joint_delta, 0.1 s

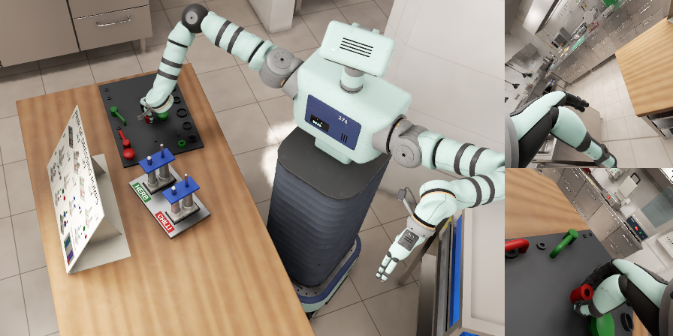R joints 87 102 -129 104 -139 76 -60, 275 -620 31, 0 0 -100, -34 -94 0, 21, tips 13 19 105, 18 54 106, 4 51 106. L joints 15 115 12 113 125 -80 56, 417 374 366, 0 0 -100, -100 0 0, 81, tips 13 10 103, 18 -89 104, 3 -90 105. Torso joints 288. Base. Camera 1137 425 1544, -49 -33 -81, -62 78 6

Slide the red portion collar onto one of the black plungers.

R500500500500500500500484t501508498i500496498m500498498 L499501500500500501500500
